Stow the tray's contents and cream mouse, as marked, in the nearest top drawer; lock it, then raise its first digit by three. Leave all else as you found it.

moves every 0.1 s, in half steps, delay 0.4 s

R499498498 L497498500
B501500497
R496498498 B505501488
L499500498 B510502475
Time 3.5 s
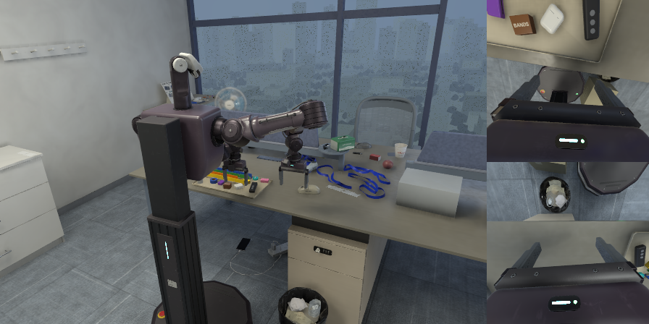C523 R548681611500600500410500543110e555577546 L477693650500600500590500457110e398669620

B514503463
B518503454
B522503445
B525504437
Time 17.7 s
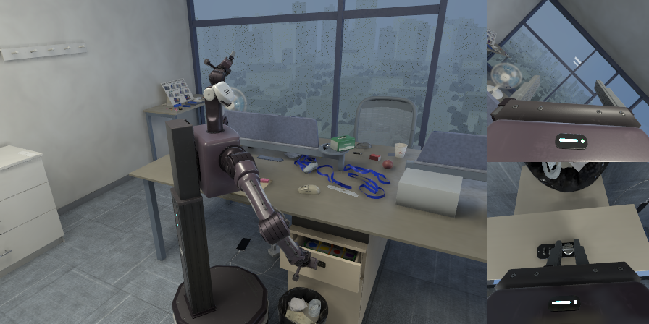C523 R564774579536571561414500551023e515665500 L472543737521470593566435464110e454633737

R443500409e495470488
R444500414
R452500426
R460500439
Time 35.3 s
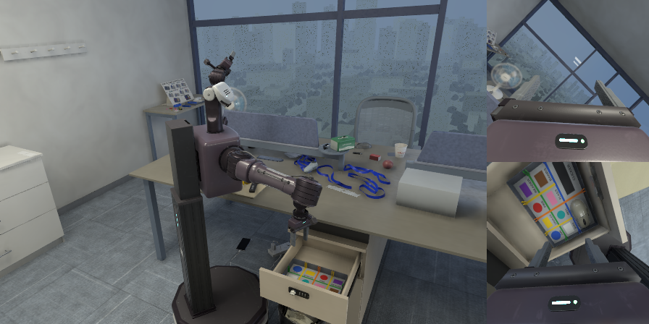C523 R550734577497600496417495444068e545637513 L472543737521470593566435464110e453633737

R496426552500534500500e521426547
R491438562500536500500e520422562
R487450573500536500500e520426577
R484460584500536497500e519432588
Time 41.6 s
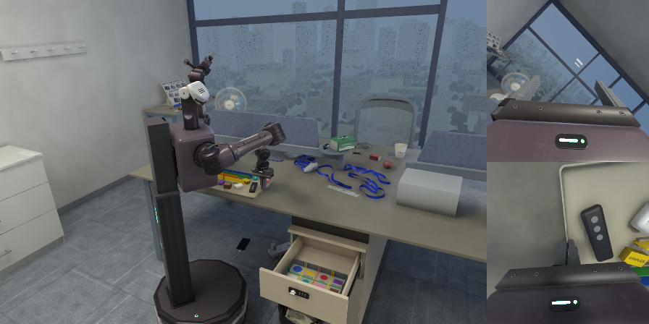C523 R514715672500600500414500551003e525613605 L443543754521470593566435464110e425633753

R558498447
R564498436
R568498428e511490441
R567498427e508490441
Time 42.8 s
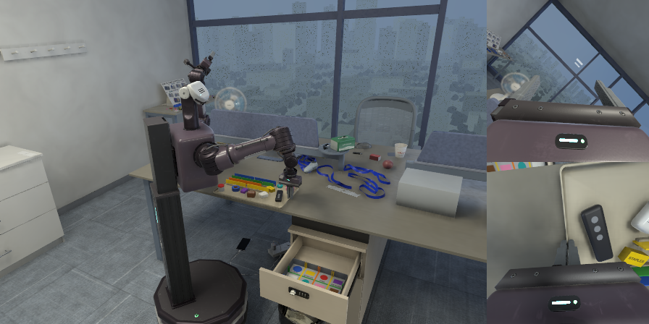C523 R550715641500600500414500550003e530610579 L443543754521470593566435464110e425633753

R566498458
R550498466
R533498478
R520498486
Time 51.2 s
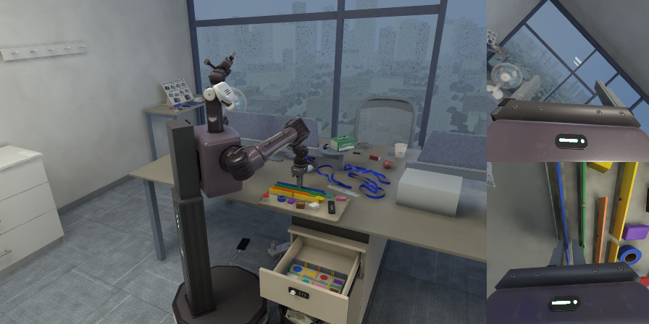C523 R564710663500600500449500414016e549607596 L472543738521470593566435464110e454633737

hold
hold
R497498497
hold
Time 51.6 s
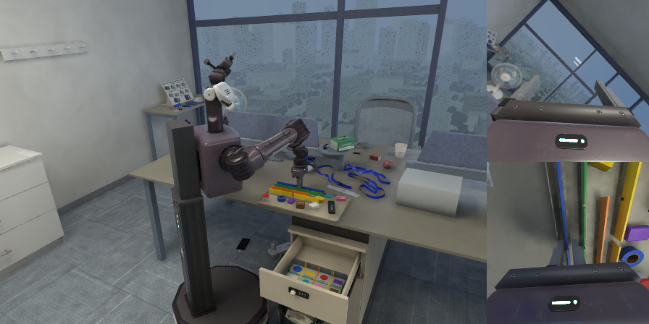C523 R564711663500600500449500414016e549608596 L472543738521470593566435464110e454633737

hold
hold
hold
hold
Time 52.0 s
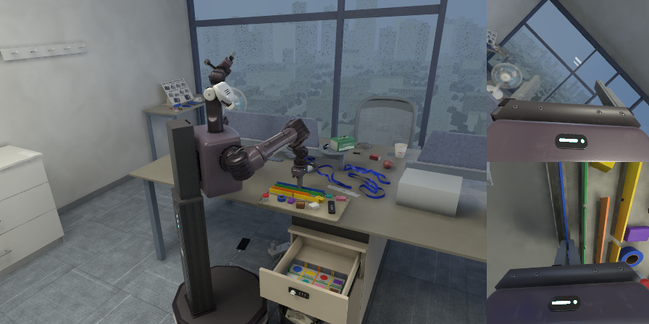C523 R564711663500600500450500414003e549608596 L472543738521470593566435464110e454633737

hold
hold
R499486498
R499472498e491482502
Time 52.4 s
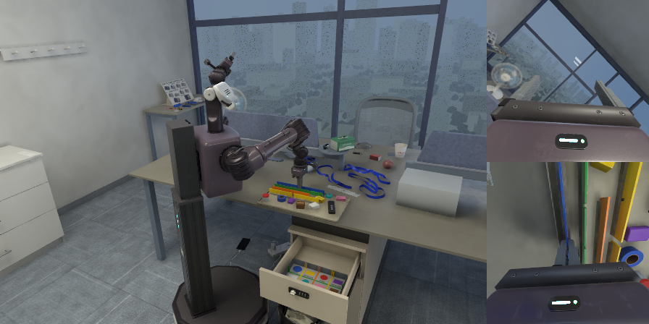C523 R564711663500600500450500414003e549608596 L472543738521470593566435464110e454633737

R499450496
R497434490
R494442461
R490460425
R488480404
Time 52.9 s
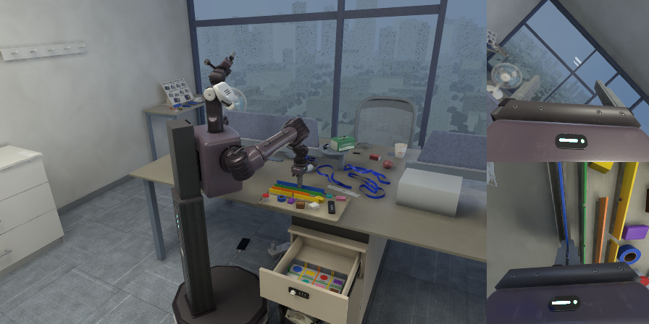C523 R564708663500600500450500414003e548606596 L472543738521470593566435464110e454633737

R487496396e518480412
R486502395e511484413
R486502395e506488410
R485504393e500492409
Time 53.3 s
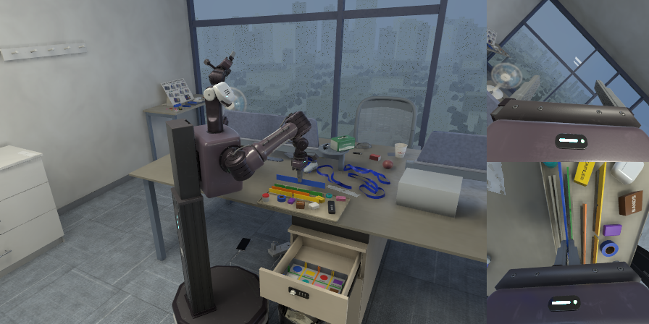C523 R563697655501600500450500414003e549597585 L472543738521470593566435464110e454633737

R485504393e498500406
R486502395e500520399
R487506394e496530397
R489516395e491542398
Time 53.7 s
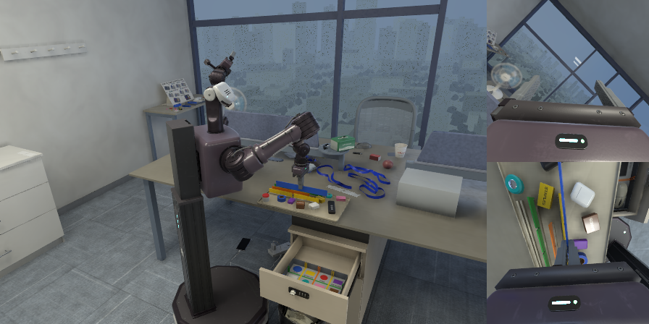C523 R560697632500600500450500414003e552593564 L472543737521470593566435464110e454633737

R488526398e483546405
R492542405499500498500e480546416
R494558414e481560427
R498572426e485574437
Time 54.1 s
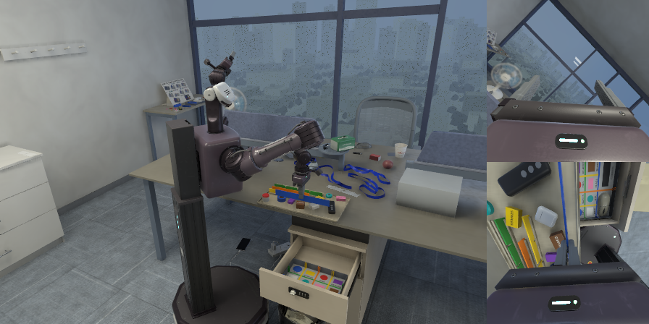C523 R557698608500600500450500414003e552596541 L472543737521470593566435464110e454633737

R503584441e489580455
R506592454499500498500e493578469
R508596462e495572481
R507596468e497560490 Le500504500
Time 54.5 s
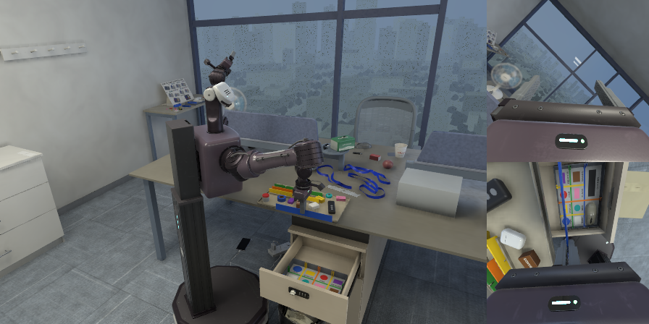C523 R556705589501600500450500413003e547608520 L472543737521470593566435464110e454633737

R507596471e497550497
R509598470500502497500e500544500
R507598468
R508594465e499542506
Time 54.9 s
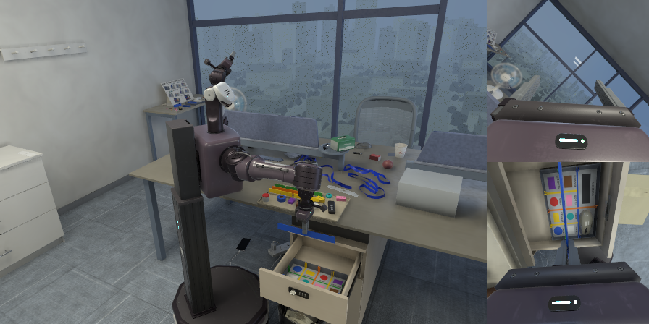C523 R557728576501600499450500413003e545625512 L473543737521470593566435464110e454633737

R505592459e495546504
R502582462500498497500e498534504
R500568469
R501552479
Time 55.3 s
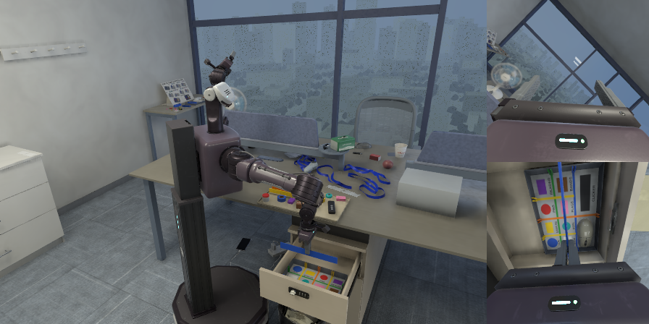C523 R559750569502600499449500414003e545635512 L473543737521470593566435464110e454633736

R501540489
R499530496
R497522497
R500512500
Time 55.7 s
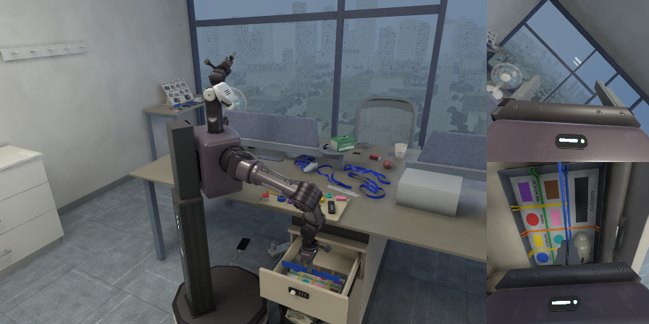C523 R560769561502600499450500413003e545643514 L473543737521470593566435464110e454633736

hold
hold
hold
hold
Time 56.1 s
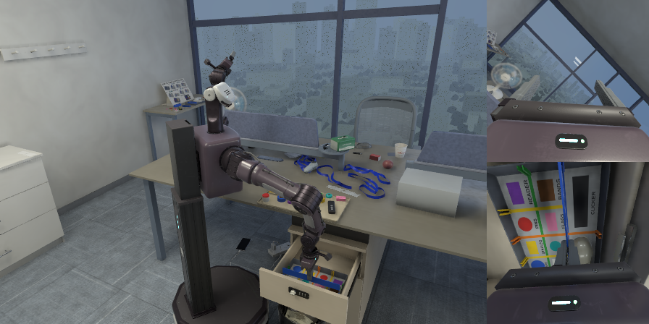C523 R561777559503600499450500413003e546647516 L473543737521470593566435464110e454633736

hold
R498498501
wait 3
R498506501500502500500
R498514501
R498516501
R498512501
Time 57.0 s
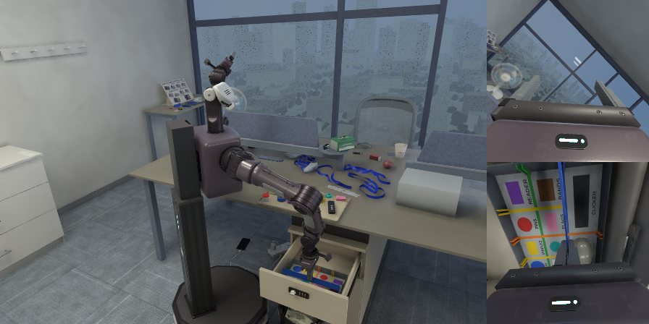C523 R561777560503600499450500413003e546648517 L473543737521470593566435464110e454633737

R496506501e497512503
R494502502e493514498
R494504502501500502500
R496510501503500503500
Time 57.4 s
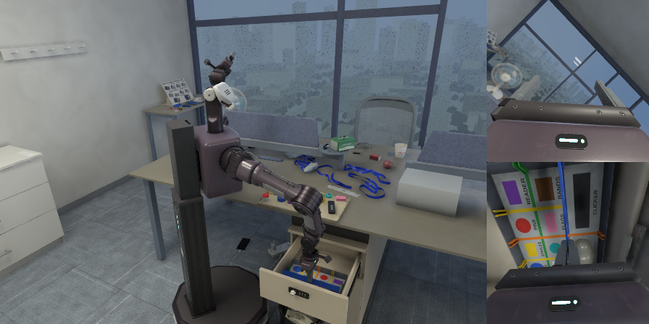C523 R561780560502600499449500414003e547649518 L473543737521470593566435464110e454633737

R497514500503500503500
R499516498
R500518500
R500520500
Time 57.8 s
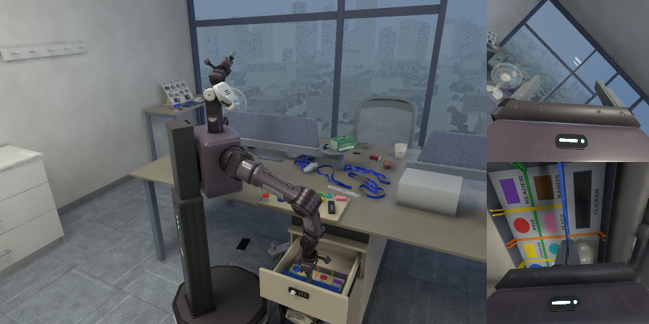C523 R560781560502600499449500414003e546651518 L473543737521470593566435464110e454633737

R499518498
R500516500500500500500
R500512500
R499506498
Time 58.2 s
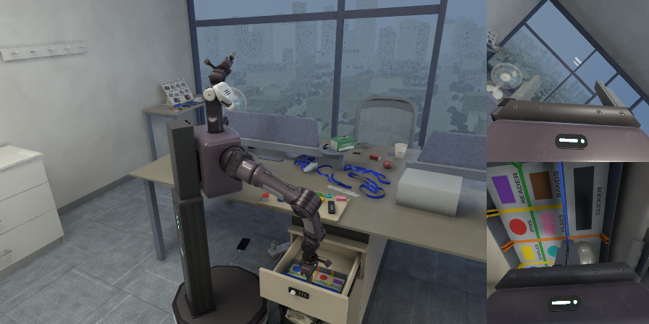C523 R560785560500600500449500414003e546653520 L473543737521470593566435464110e454633737

R499504498
hold
hold
R499504498500500500510
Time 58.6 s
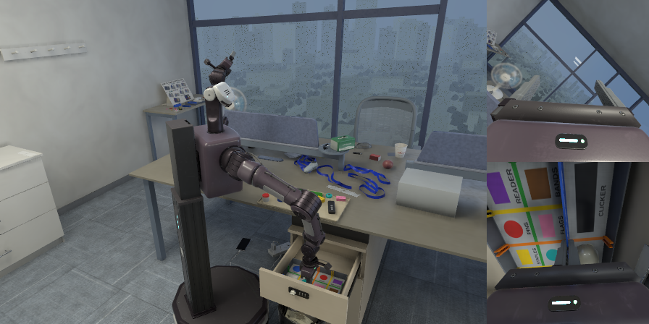C523 R560789560500600500449500414003e546656522 L472543737521470593566435464110e454633737

hold
hold
hold
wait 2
R500492500
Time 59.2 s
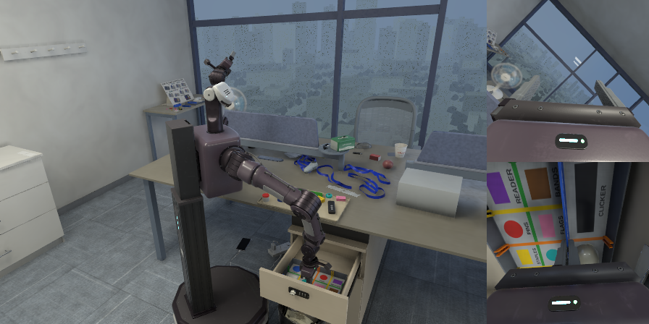C523 R560789560500600500449500414003e546656522 L472543737521470593566435464110e454633737

R500480500
R498458501
R498434501
R496416514500502500500
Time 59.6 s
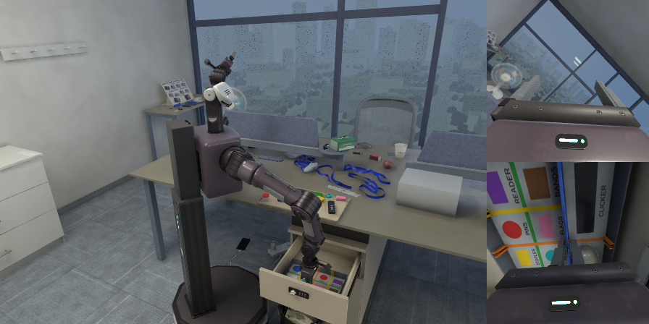C523 R560789560500600500449500414013e546656522 L473543737521470593566435464110e454633737

R487406529500504500500e497456477
R482402541501506502500
R482402544501508502500
R483404540501514502500
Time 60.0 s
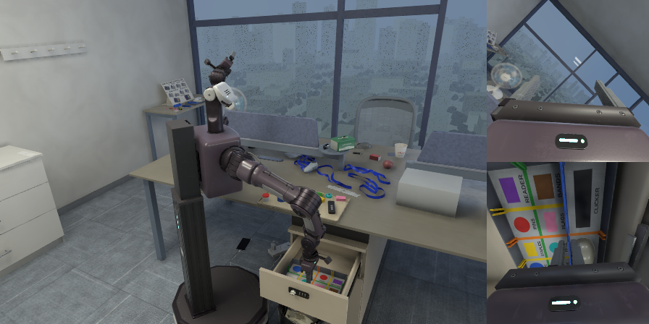C523 R560781560500600500449500414013e545651517 L473543737521470593566435464110e454633737

R487404534503524503500
R491406530503530503500
R493406526504534505500
R495404525504536505500
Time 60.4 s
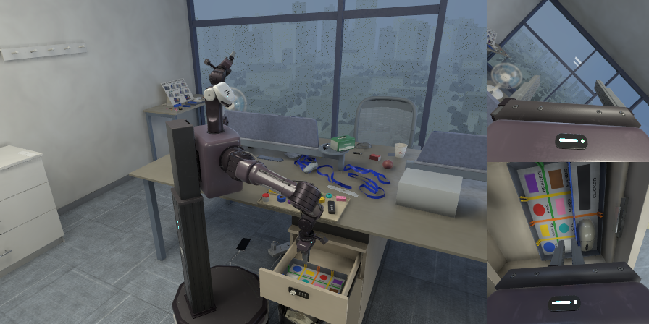C523 R556757570500600501444501417013e544642511 L473543737521470593566435464110e454633737

R496404524504538505500e499470496
R495408528504538505500
R494414534504536505500
R491422539504536505500
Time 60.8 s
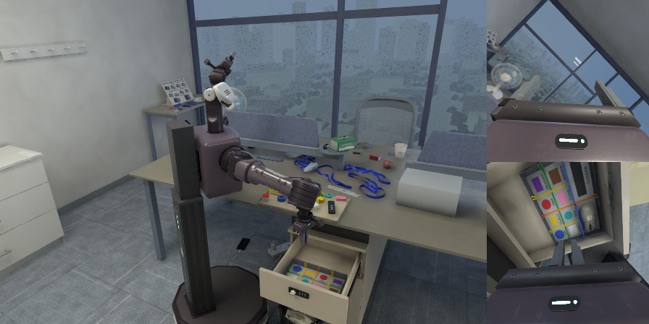C523 R555735576499600504427502432013e541637508 L473543737521470593566435464110e454633737

R489430546505536503500e518472522
R485438557504532502540e530458540
R479444572503522503540e543444561
R474454584501514502540e547436578
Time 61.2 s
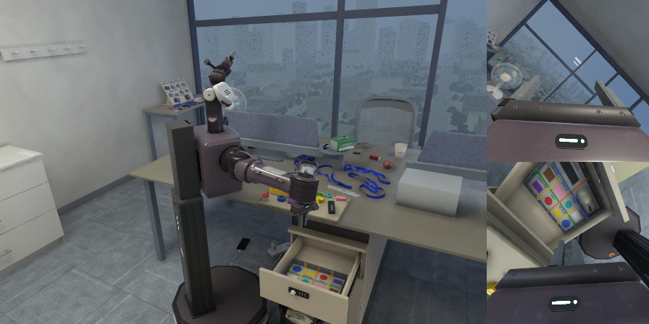C523 R554715583497600508410501456013e541631507 L472543737521470593566435464110e454633737

R468466594501512502540e547442594
R467480598501510502540e543460602
R466490601503508500530e536476610
R466494601503508500500
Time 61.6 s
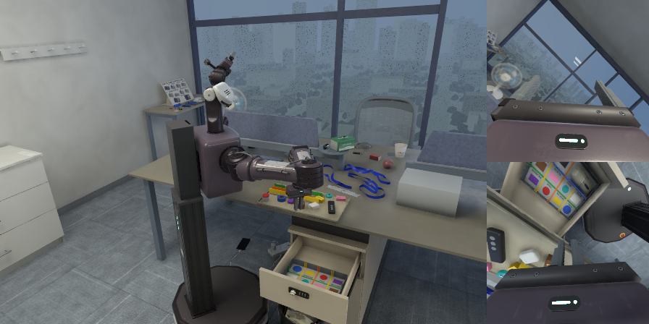C523 R551703595498599511403501474013e548622516 L472543737521470593566435464110e454633737

R466494601503508500500
R467498589501508502500
R473504571501506502500
R484510547
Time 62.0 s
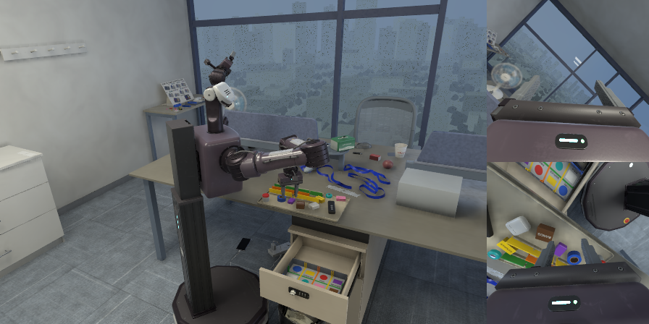C523 R543698620498599512402500482053e557612538 L472543737521470593566435464110e454633737

R492518522
R497516505
R499508498
Re498494501
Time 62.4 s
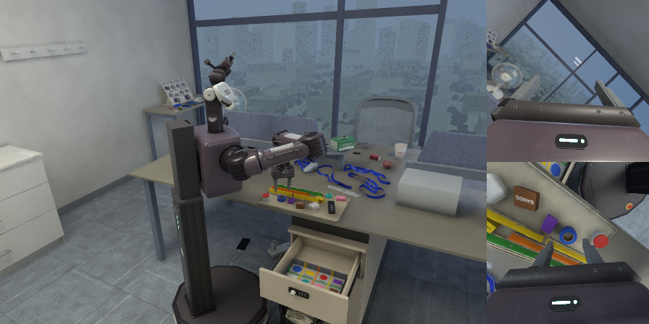C523 R536699638498599512401499488058e560612560 L472543738521470593566434464110e454633737

hold
hold
R499504496502504499500
R500510497502508499500
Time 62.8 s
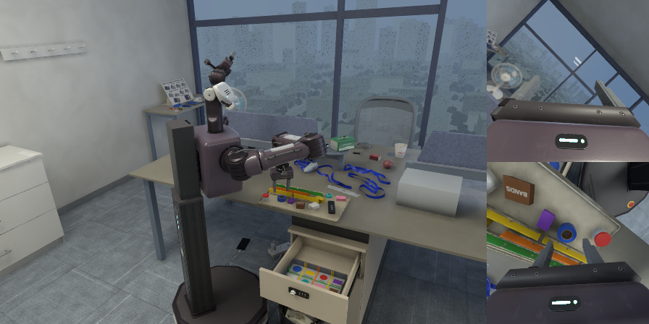C523 R536702640498599512401499488058e560614564 L472543737521470593566435464110e454633737

R500520497500512500500
R502530499500516500497
R502536499502514499500
R500536497502510499500
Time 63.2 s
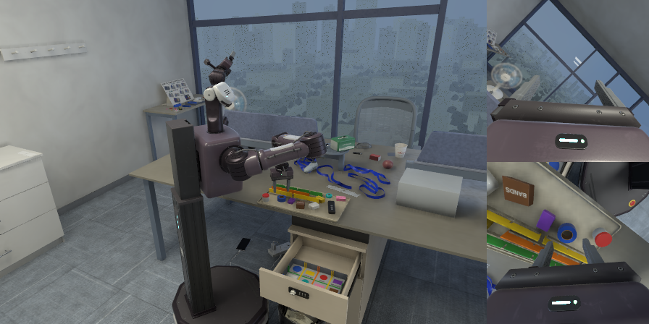C523 R536702640499599513401500490058e560613564 L472543738521470593566435464110e454633737

R500528497
R500520497
R499510498
R497502497
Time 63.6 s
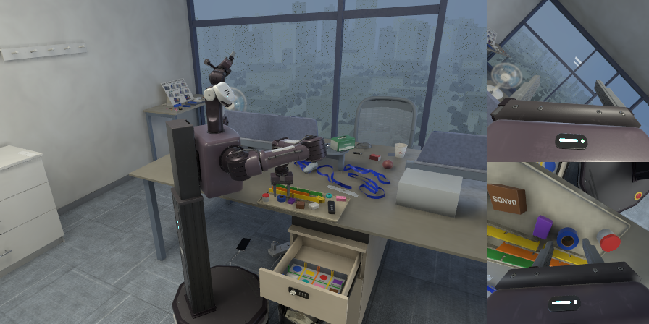C523 R536709640500599513400500500058e561617565 L472543738521470593566435464110e454633737

hold
R499498498500500500496
hold
hold
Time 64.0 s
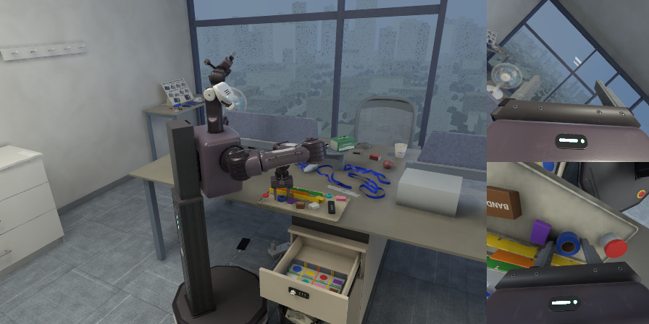C523 R536713640501599513400500501055e561620566 L472543738521470593566435464110e454633737

hold
hold
R499498496500500500496
hold
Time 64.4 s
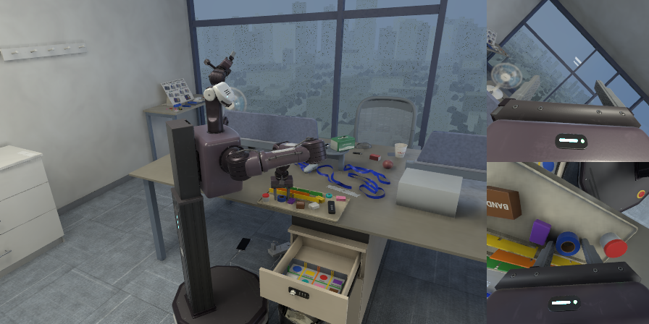C523 R536713640501599513400500501055e561620566 L472543738521470593566435464110e454633737

R499500498502500499496
hold
R499500498501500502496
hold
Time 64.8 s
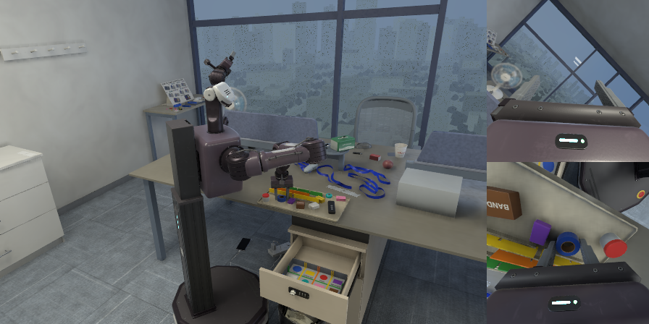C523 R536713640501599513400500501047e561620566 L472543738521470593566435464110e454633737

R499500498500500500500
hold
hold
R499488498
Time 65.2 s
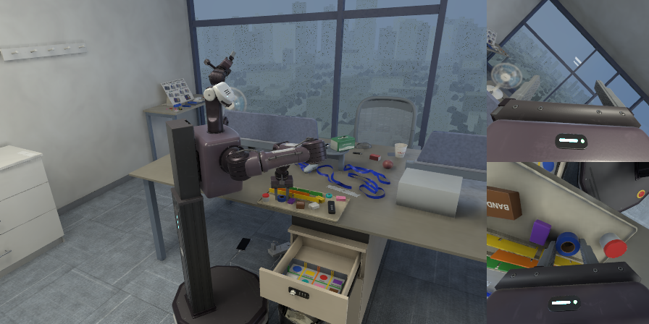C523 R536713640500599514400500501045e561620566 L472543738521470593566435464110e454633737

R499474498
R500450497
R501434492e494460484
R509442464
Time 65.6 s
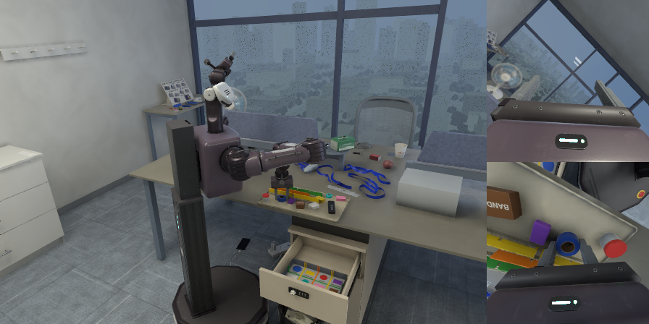C523 R536713640500599513400500501045e561620566 L472543738521470593566435464110e454633737

R520460434500498500500e490466428
R527480410500496500500e485472403
R529496403500496500500e481490396
R529502400500496500500e475506394
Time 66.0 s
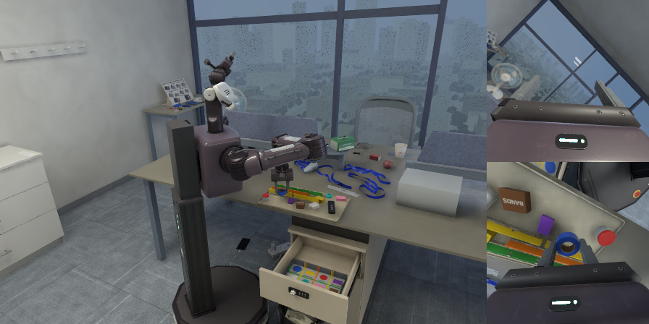C523 R537703639500599514400500501045e560615563 L472543738521470593566435464110e454633737

R529504400500496500500e466514396
R526512403500496500500
R523522406498494501500
R519536409497494500500
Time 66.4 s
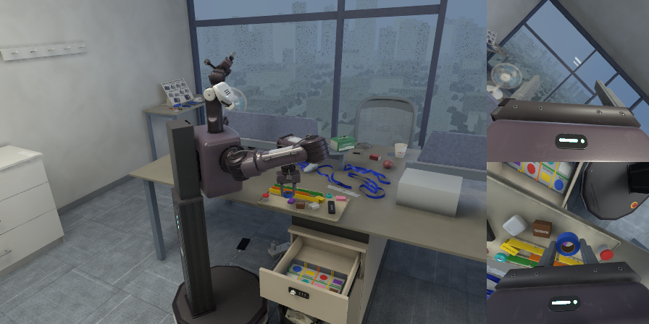C523 R543698619500599514400500498045e557609543 L472543737521470593566435464110e454633737

R511554419499494498500
R501572435500494500500
R492584450500492500500
R483592467499492498500
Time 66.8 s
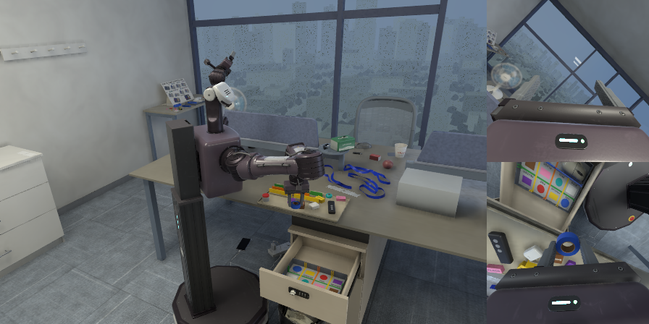C523 R549702598499599514400500494045e549615519 L472543737521470593566435464110e454633737

R479594481499494498500
R477594488502494499500
R477596491502492499500e506546511
R478596495502492499500e514544517
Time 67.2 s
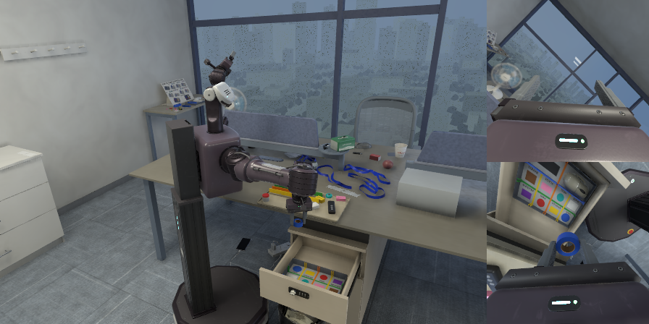C523 R549719584498599514401500489045e541624507 L473543737521470593566435464110e454633737

R484596503500494500500e523546531
R498594517500494500500e527554542
R511590529502494499500e532554557
R524582542502494499500
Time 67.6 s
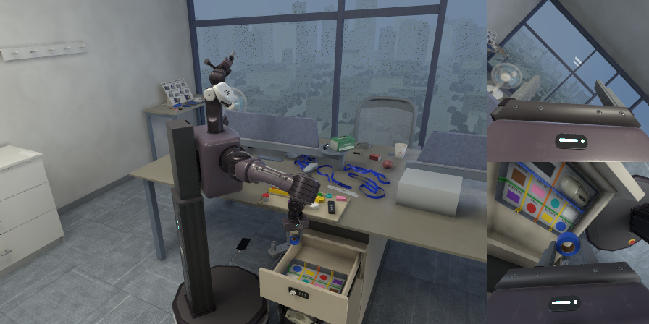C523 R544742582498599513401500483045e542633508 L472543737521470593566435464110e454633737

R532574549500494500500
R527566542500496500500
R520558530
R511544514502498499500
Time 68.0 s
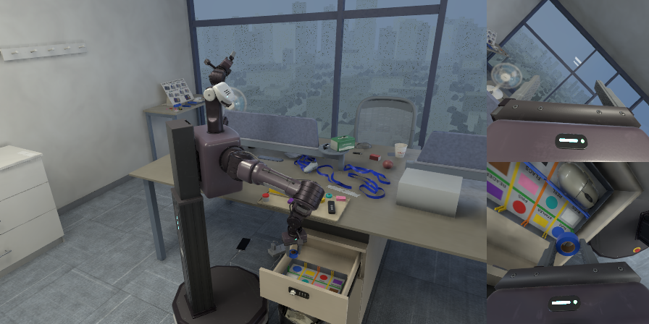C523 R545763586497599513402500478045e548644518 L473543737521470593566435464110e454633737

R504528505
R500512500
hold
hold
